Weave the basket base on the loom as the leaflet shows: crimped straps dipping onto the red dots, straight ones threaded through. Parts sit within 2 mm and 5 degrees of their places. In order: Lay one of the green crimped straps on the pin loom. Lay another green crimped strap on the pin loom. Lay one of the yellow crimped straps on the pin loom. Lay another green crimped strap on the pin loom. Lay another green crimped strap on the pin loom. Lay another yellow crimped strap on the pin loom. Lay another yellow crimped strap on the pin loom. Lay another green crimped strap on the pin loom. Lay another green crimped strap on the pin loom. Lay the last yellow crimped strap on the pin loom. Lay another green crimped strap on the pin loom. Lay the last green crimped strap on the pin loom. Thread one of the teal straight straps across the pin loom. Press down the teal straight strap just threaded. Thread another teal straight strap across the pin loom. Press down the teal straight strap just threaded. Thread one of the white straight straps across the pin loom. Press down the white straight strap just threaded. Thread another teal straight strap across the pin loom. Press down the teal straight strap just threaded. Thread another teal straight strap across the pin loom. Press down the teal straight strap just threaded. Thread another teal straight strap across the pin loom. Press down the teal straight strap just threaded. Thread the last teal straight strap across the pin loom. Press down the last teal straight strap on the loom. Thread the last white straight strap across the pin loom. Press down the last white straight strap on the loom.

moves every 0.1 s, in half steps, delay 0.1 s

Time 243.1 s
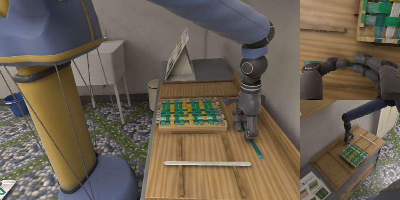C527 R577617402502600500509500600013t500482658i515517660m485517659e491481359

R488502502
Rt500498502
Rm500502502
hold
R496500499
R496484499
R496468499501494502500t500497502m500503502
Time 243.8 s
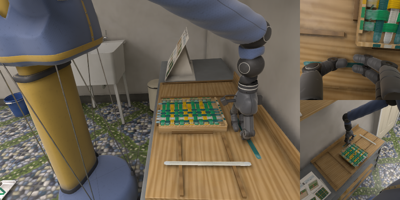C527 R576617402502600500509500600013t500482659i515517660m485517660e490480358

R499458498500472500500t500499500m500501500
R499460496498444501500t500501499m500499499
R499468496498420501500e513454512
R501474496500406500500e512450515
R501480491500402500500e512456517
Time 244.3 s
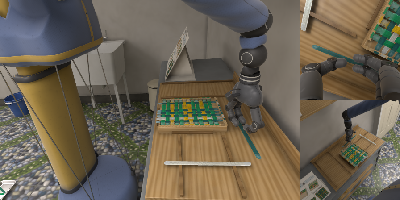C527 R576609401501600500464500593014t500481659i515517660m485518660e490471357

R500482489500404500500e510460516
R500482489500402500500e514458523
R498488488498404501500e511468519
R504478480500416500500e501490502
R500488475500434500500e486524479
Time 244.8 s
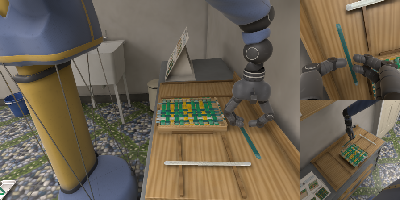C527 R576605398500600500405500532014t500481659i515517660m485518660e492458361

R501490472500462500500e486524477
R502494476e494518489
R503492484e499506498
hold
hold
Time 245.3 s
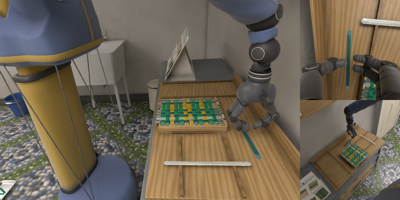C527 R577604391500600501400500509014t500481659i515517660m485518660e490460357

hold
hold
hold
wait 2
R501508508
R504518511500498500500
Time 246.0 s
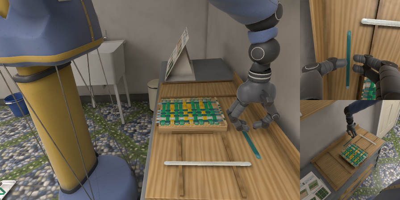C527 R577604392500600501400500509014t500481659i515517660m485518660e490460357

R506532517
R507542519499498498500
R503548516
R501540510500498500500
R498530505500498500500
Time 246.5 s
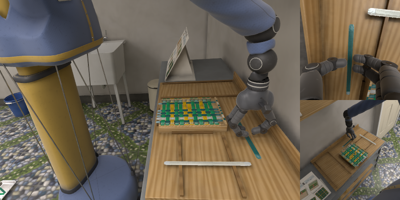C527 R578613395500600501400500507014t500481659i515517660m485518660e493467361

R499518503
R499506503
hold
hold
Rt500504500i500496500m500495500
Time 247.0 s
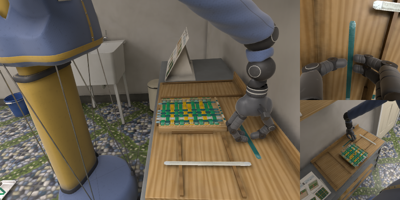C527 R579618395500600501400500507013t500481658i515517660m485517660e493470362

hold
Rt500504500i500496500m500495500
Rt500500501i500496500m500499500
Rt500500499i500499499m500499499
Rt500502498i500498499m500498498
Rt500503497i500498498m500497498
Ri500498499
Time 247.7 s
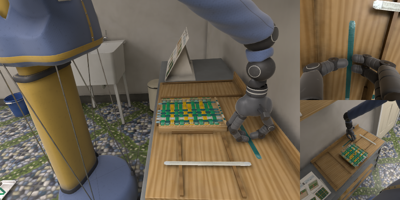C527 R579618395500600501400500507008t500484658i515514659m485514660e493470362

R497490503t500504498i500497499
R497470503e494506489
R495442504e488492479
R489414506500502500500
R466408518500510500500
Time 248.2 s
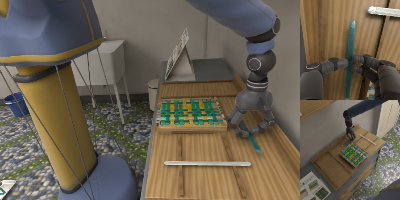C527 R578610395500600501400500507008t500484658i515514660m485514660e491469359

R431426534500522500500
R404458548501534502500
R393482552501542502500e465502461
R390498555499546504500
R389502558501550502500
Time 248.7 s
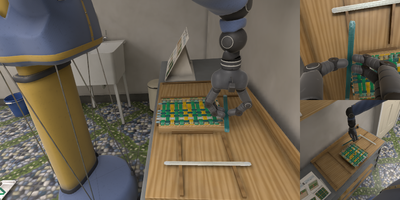C527 R557597405501600500406501533008t500484658i515514660m485514660e481461347

R387502558501552502500
R386500555501554504500e474522469
R386498556501554504500
R387498558501556502500
R387500558501556502500
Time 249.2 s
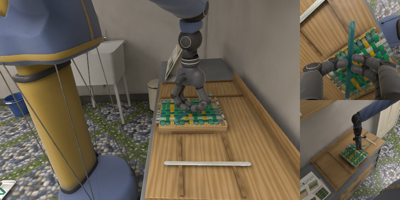C527 R528597419501600500432501573008t500484658i515514660m485514660e474466339

R388498556501556504500
R386500556501556504500e506494506
R388498556501554502500
R390498555499550503500
R386500556499548504500e517524513
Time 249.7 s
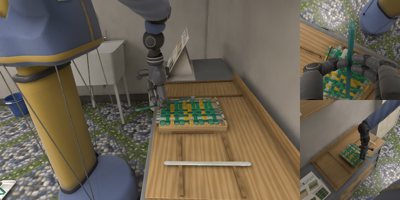C527 R499597434502600500476500597008t500484658i515514660m485514660e473469339

R390500555501542502500e521526523
R390502555501538502500e527528529
R393506552501530502500e532532538
R403508549499516503500e544522548
R423508540e541512545
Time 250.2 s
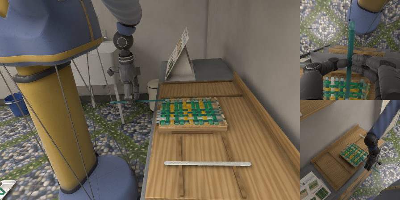C527 R471598447501600500509500600008t500484658i515514660m485514660e481476347

R448508527e524514532
R469506515e508512510
R486502507
hold
hold
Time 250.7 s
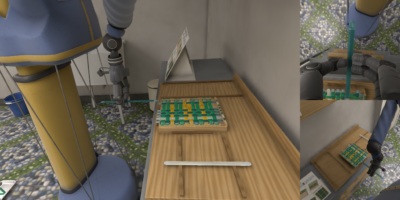C527 R461600452501600500510500599008t500484658i515514660m485514660e489479356

R499498504
hold
hold
hold
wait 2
R503512503501500502500
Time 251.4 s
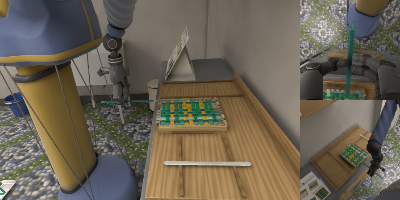C527 R461600452500600500510500600008t500484658i515514660m485514660e489479356

R508526504
R509528501501500504500
R509522501
R509516501
R513512502
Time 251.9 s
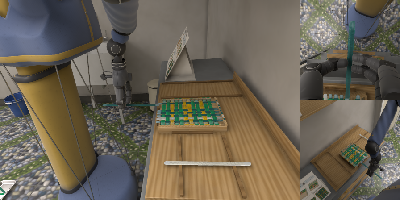C527 R463606452498600501510499600008t500484658i515514660m485514660e487484354

R513510502
R513508502t500503499i500496498m500497499
R513506502
R515506501
R517504500
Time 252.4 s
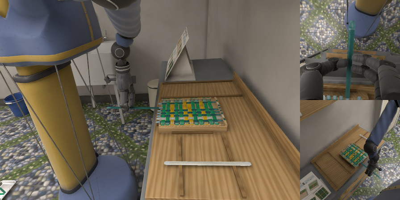C527 R466609452498600501510499600007t500484658i515514660m485514660e486485353

R523500500
R534498501e496486495
R544498499
R548498498
R547496496
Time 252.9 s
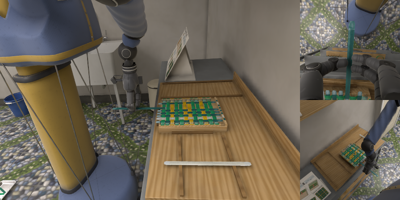C527 R474610451498600501510500600007t500483659i515513660m485513660e486484353

R547496496
R546498499t500505498
R547498501
R546498499e500488500
R540498499
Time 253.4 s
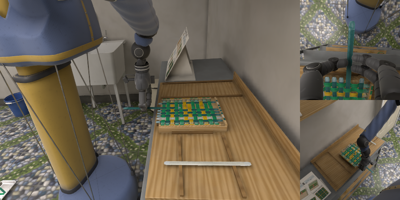C527 R487610450498600501510500600007t500484659i515513660m485513660e485481352

R534498499
R521496499
R513496500
R505498502
hold
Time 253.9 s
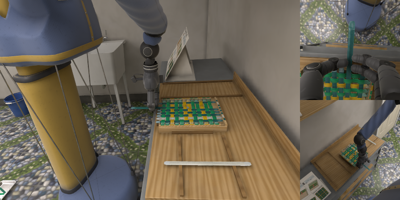C527 R495610449498600501510499600007t500484659i515513660m485513660e486479352

R499498503
hold
Rt500504498m500498500
Rt500501499i500499499m500499500
Rt500499500i500501500m500501500
Rt500497500i500502500m500502500
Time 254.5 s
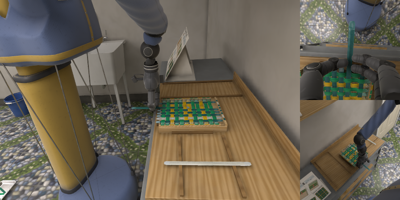C527 R495610449498600501510499600007t500484659i515514660m485513660e486480352

Rt500496500i500504500m500504500
Rt500495500i500506500m500506500
hold
hold
Rm500502500
